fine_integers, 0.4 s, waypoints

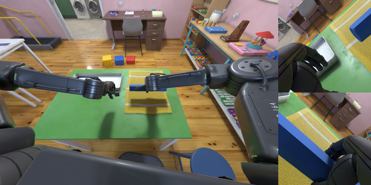R 538 21 77, 10 1 -99, 98 14 10, 37, tips 12 12 104, 18 62 105, 3 62 105, -11 63 102, -23 75 92. L 437 215 115, 8 1 -100, -99 -14 -8, 49, tips 13 -8 104, 18 -70 105, 3 -71 105, -10 -71 102, -23 -73 92. Base. Head 8 52. Camera 129 12 546, 61 9 -78, 15 -99 0
53842,2111,7745,20109,23247,1163,3688,1193,1228,10412,1818,6162,10496,311,6191,10462,-1083,6256,10153,-2331,7453,9190,43750,21537,11539,-23290,20161,-806,4945,1293,-849,10437,1761,-7049,10535,345,-7060,10531,-1040,-7145,10217,-2332,-7284,9176,0,0,0,1482,8995

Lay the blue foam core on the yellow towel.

53751,2149,3611,19606,23693,1164,2202,1192,2028,10412,1778,5666,10402,335,5936,10381,-1077,6214,10178,-2332,7466,9209,42715,20287,9942,-23325,20188,-856,4994,1284,-937,10448,1758,-7105,10535,340,-7088,10524,-1043,-7140,10216,-2262,-7329,9182,-2,-9,0,1482,8995
